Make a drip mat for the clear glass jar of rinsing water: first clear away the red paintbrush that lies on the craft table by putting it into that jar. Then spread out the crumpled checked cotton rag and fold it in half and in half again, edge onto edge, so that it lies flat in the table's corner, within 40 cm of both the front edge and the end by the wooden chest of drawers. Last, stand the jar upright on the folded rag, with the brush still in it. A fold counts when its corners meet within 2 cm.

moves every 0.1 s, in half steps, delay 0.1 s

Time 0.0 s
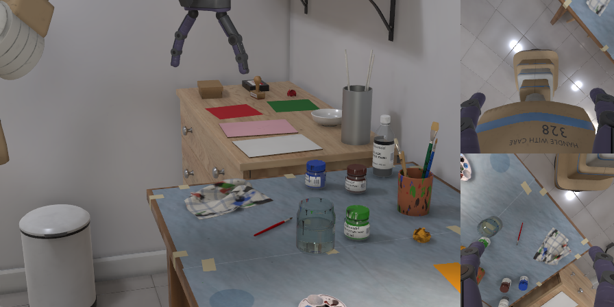C519 R492566565500600500413500550126t500426646i500574647e437490549 L394536593500600500587500450126t500575646i500426647e337488594

R496496499 L496498499
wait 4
R496498497
hold
hold
hold
R500500500t500501500i500499500
R513516506500504500500t500512500i500488500
R528534512500508500500
R546556519500514500500t500511500i500489500
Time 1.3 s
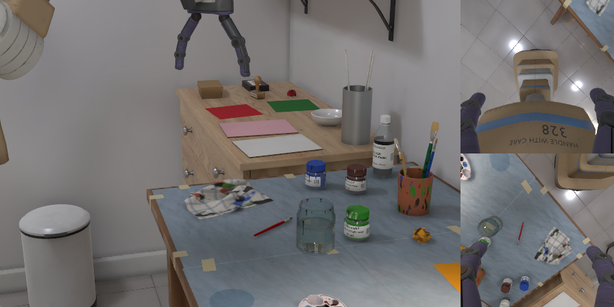C519 R494569566500600500414500551119t500432647i500567647e439491550 L394536593500600500587500450126t500575646i500426647e337488594

R557568525500516498500t500507499i500490499
R563576526500516498500t500506500i500489500
R563576526500518498500t500505500i500489500
R563574528502518498500t500506500i500488500
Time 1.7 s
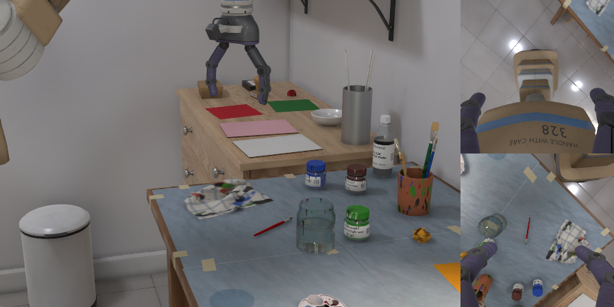C519 R507584572499600499420500560095t500442646i500554647e452500552 L394536593500600500587500450126t500575646i500426647e337488594

R559570525502516498500t500507500i500489496
R548556519502514498500t500508500i500489492
R532540513503510496500t500508500i500487485
R515518506t500508497i500488487
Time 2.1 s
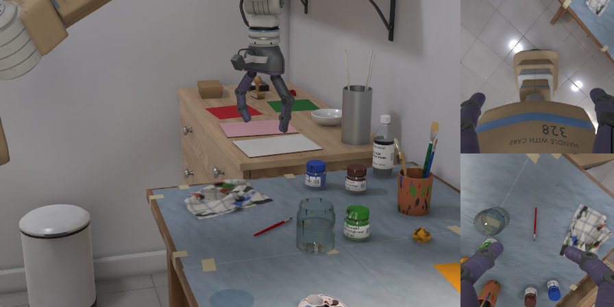C519 R519598577499600500428500569072t500451646i500540642e467513550 L394536593500600500587500450126t500575646i500426647e337488594

Rt500508494i500489491
Rt500508491i500490496
Rt500510488i500489499
Rt500511489i500489500
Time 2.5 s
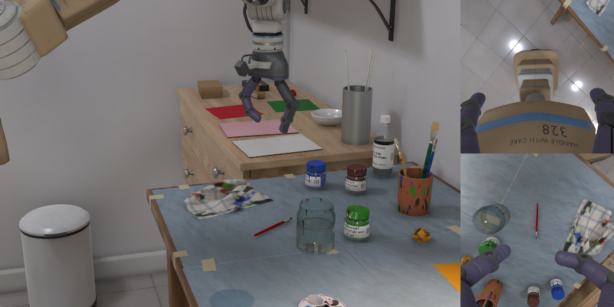C519 R520599577500600500428500570048t500461639i500526631e468516550 L394536593500600500587500450126t500575646i500426647e337488594

Rt500509493i500495500
Rt500507497i500495500
R492494497t500506499i500498500
Rt500505500
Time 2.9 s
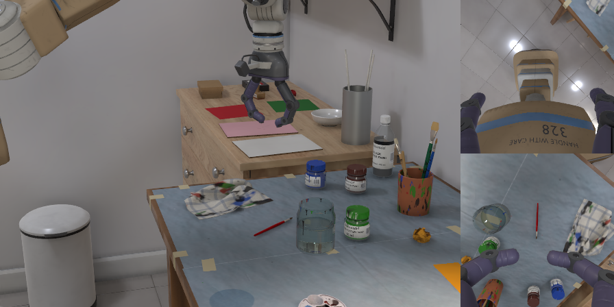C519 R520599577500600500428500569029t500472630i500518631e468516550 L394536593500600500587500450126t500575646i500426647e337488594

Rt500508500
Rt500505500
Rt500505500
Rt500501500
